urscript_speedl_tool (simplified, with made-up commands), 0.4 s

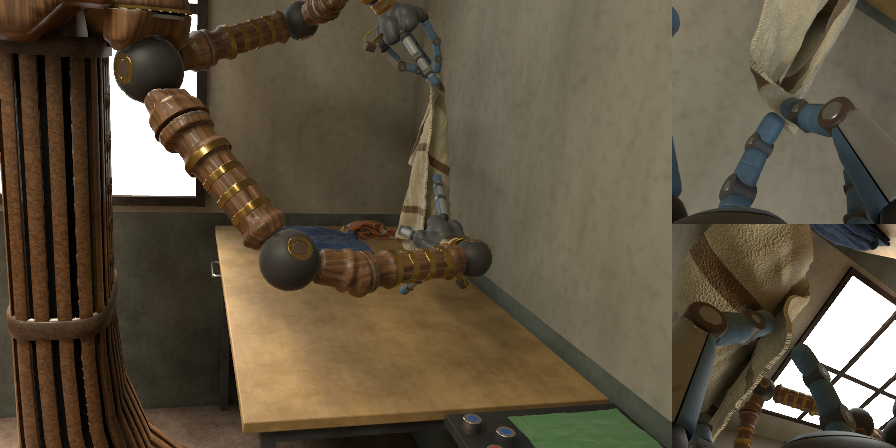R 234 422 1519, -27 10 96, -94 -24 -24, 30, tips 0 -25 179, 146 0 157, 0 24 179, -145 0 159. L 231 25 1585, 66 74 10, -75 65 15, 2, tips 0 9 179, 116 0 177, 1 -13 180, -115 0 177. Base. Camera 1484, 2 26 97, 100 -7 0

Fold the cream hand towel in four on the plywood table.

right: speedl(in_tool([-0.001, 0.000, 0.005, 0.00, 0.00, 0.00]), a=5)
right: rq_move(223)
right: set_thumb([0.000, 0.013, 0.000])
right: set_index([0.000, 0.000, 0.000])
right: set_middle([0.000, -0.013, 0.000])
right: set_ring([0.000, 0.000, 0.000])
left: speedl(in_tool([0.000, 0.000, 0.000, 0.00, 0.00, 0.00]), a=5)
left: rq_move(255)
left: set_thumb([0.000, 0.000, 0.000])
left: set_index([0.000, 0.000, 0.000])
left: set_middle([0.000, 0.000, 0.000])
left: set_ring([0.000, 0.000, 0.000])
set_base([0.000, 0.000, 0.000])
